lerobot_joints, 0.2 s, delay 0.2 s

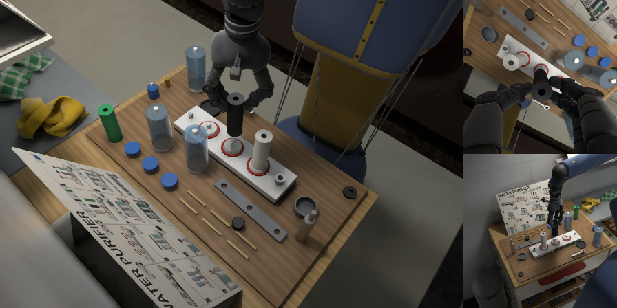R joints 130 26 -115 120 -67 27 -115, 631 -59 218, 0 1 -100, 44 -90 -1, 28, tips 0 -25 176, 15 26 178, -15 25 178. Torso joints 574. Camera 1069 230 760, -48 -32 -82, -60 80 4
{"j1.pos": 129.6, "j2.pos": 26.2, "j3.pos": -115.3, "j4.pos": 119.6, "j5.pos": -66.5, "j6.pos": 27.0, "j7.pos": -114.5, "grip.pos": 18, "thumb_x.pos": 0.0, "thumb_y.pos": -24.8, "thumb_z.pos": 176.2, "index_x.pos": 15.2, "index_y.pos": 25.6, "index_z.pos": 177.9, "middle_x.pos": -15.2, "middle_y.pos": 25.3, "middle_z.pos": 178.0, "t1.pos": 574.2}

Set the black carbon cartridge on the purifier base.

{"j1.pos": 127.4, "j2.pos": 26.5, "j3.pos": -116.0, "j4.pos": 120.8, "j5.pos": -65.8, "j6.pos": 24.2, "j7.pos": -113.9, "grip.pos": 8, "thumb_x.pos": 0.0, "thumb_y.pos": -13.9, "thumb_z.pos": 172.5, "index_x.pos": 15.2, "index_y.pos": 17.0, "index_z.pos": 175.5, "middle_x.pos": -15.2, "middle_y.pos": 15.9, "middle_z.pos": 175.3, "t1.pos": 574.3}
